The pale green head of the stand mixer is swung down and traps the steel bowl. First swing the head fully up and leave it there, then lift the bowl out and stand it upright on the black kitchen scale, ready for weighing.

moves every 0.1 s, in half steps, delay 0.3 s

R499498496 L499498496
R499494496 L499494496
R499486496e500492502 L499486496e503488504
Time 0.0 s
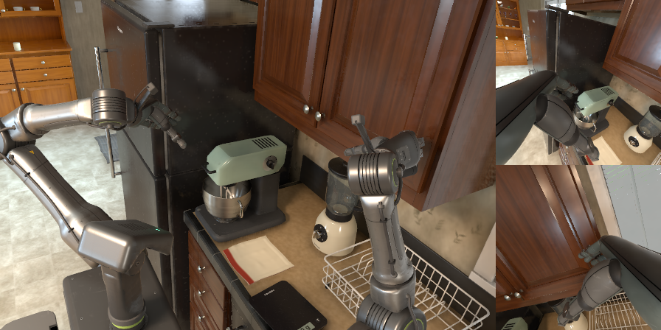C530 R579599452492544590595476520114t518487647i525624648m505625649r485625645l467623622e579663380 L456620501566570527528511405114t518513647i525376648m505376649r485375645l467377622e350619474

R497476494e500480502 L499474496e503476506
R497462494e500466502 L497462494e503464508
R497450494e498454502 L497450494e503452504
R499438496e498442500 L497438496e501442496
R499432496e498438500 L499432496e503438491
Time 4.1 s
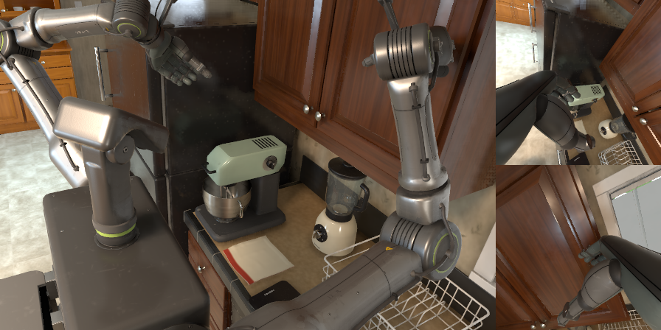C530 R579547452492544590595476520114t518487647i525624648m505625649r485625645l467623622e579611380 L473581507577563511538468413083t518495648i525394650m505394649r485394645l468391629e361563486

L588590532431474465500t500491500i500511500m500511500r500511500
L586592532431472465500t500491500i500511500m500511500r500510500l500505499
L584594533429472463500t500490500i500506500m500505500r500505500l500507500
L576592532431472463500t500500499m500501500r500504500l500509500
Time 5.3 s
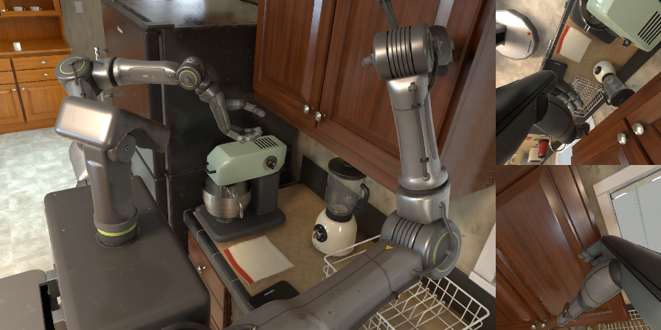C530 R579547452492544590595476520114t518487647i525624648m505625649r485625645l467623622e579611380 L514621524599513506513402512034t518471648i525420649m505419649r485418645l467414630e382596525

L519582527430472459500r500501500
L508578525430472457500
L496572523430470457500
L485568523430470457500
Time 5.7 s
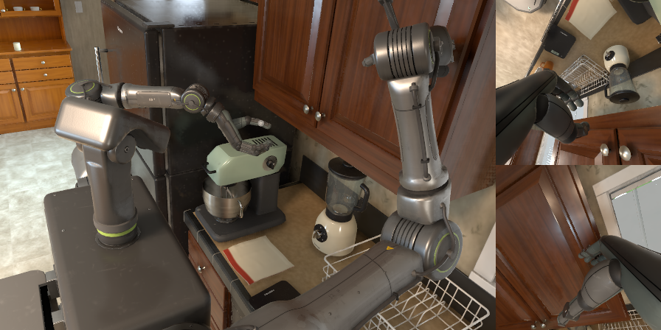C530 R579547452492544590595476520114t518487647i525624648m505625649r485625645l467623622e579611380 L521634529598498519489412547034t518470648i525419649m505418649r485417645l467416630e383616530

L473564521430470457500
L463560522430470459500
L463548520442474465500
L468534513457482475500
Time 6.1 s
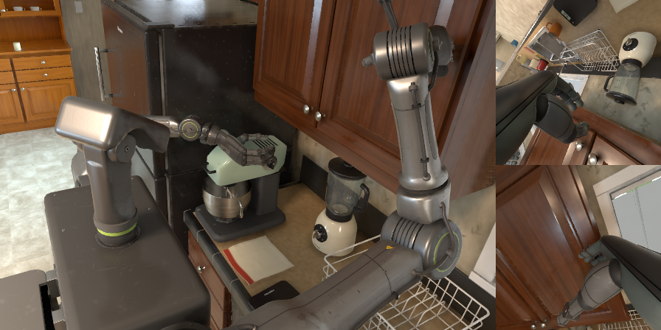C530 R579547452492544590595476520114t518487647i525624648m505625649r485625645l467623622e579610380 L522646535591486538461444573034t518470648i525419649m505418649r485418645l467416630e379636529

L475520506470488481500
L478514504477490485500
L480512503480492487500
L480512503482492489500
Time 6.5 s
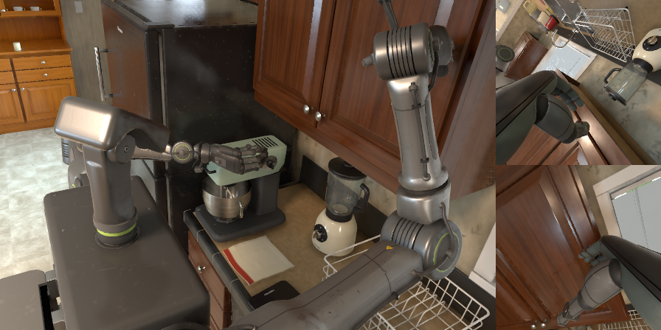C530 R579547452492544590595476520114t518487647i525624648m505625649r485625645l467623622e579611380 L516655539582485555443478579034t518470648i525419649m505418649r485418645l467416630e373651524

L479512506480492487500
L463520510468488481500
L446530517453482471500
L426538520441476463500
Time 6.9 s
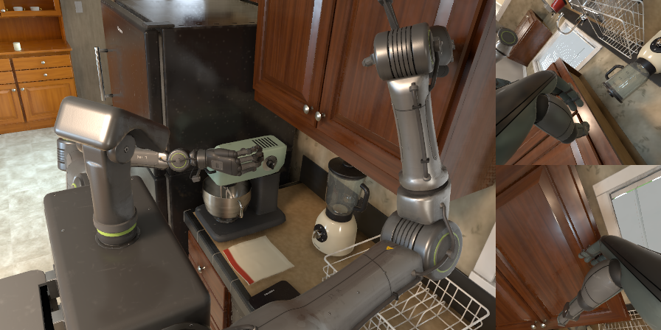C530 R579547452492544590595476520114t518487647i525624648m505625649r485625645l467623622e579611380 L512658541577487562437496577034t518470648i525419649m505418649r485418645l467416630e370655521

L415542524434474458500
L407542527432472456500
L404544530432472456500
L402544530434472456500
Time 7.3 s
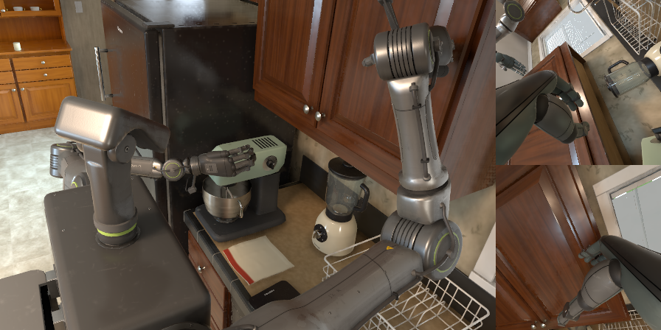C530 R579547452492544590595476520114t518487647i525624648m505625649r485625645l467623622e579611380 L505663545570493571432523569034t518470648i525419649m505418649r485418645l467416630e365660516

L400546533434472454500
L398546533434472454500
L396546533434472454500
L404544530438474457500
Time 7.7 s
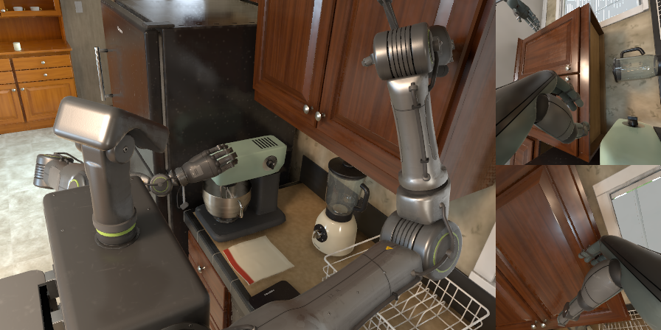C530 R579547452492544590595476520114t518487647i525624648m505625649r485625645l467623622e579611380 L489671550558508581434562542034t518470648i525419649m505418649r485418645l467416630e356665508

L413538526445476460500
L431530522458480468500
L450522514470486477500
L471514509482490487500
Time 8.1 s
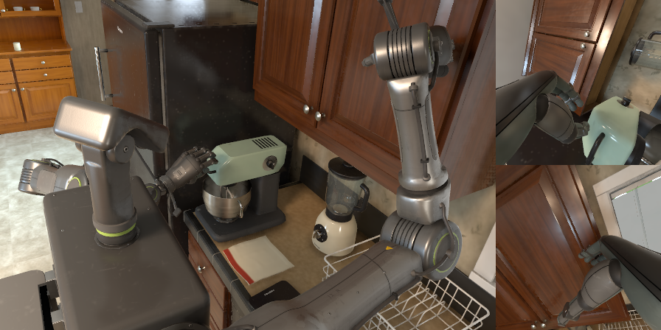C530 R579547452492544590595476520114t518487647i525624648m505625649r485625645l467623622e579611380 L474679556551523583447584509034t518470648i525419649m505418649r485418645l467416630e349665501

L484506503
L494500499
hold
hold
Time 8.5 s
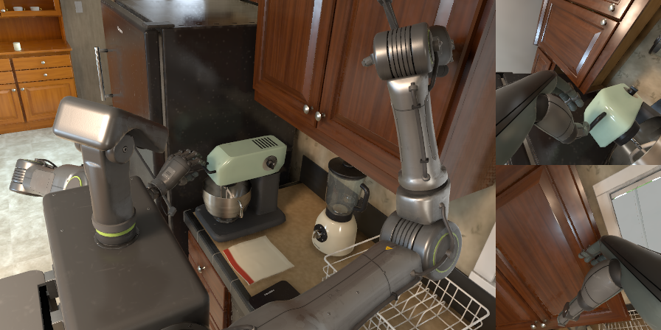C530 R579547452492544590595476520114t518487647i525624648m505625649r485625645l467623622e579611380 L463685559549534580463591484034t518470648i525419649m505418649r485418645l467416630e346664498

hold
hold
L499496494
L499494494
hold
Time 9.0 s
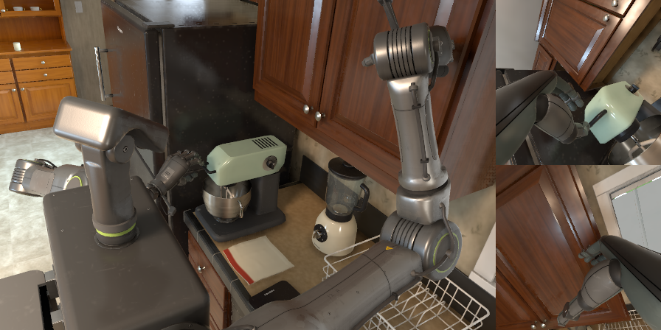C530 R579547452492544590595476520114t518487647i525624648m505625649r485625645l467623622e579611380 L462685560547536580464591480034t518470648i525419649m505418649r485418645l467416630e346664498

hold
hold
L507504505t500499500i500502500m500502500r500502500l500502500
L516514514t500496500i500505500m500505500r500505500l500505500
L525522528i500505500
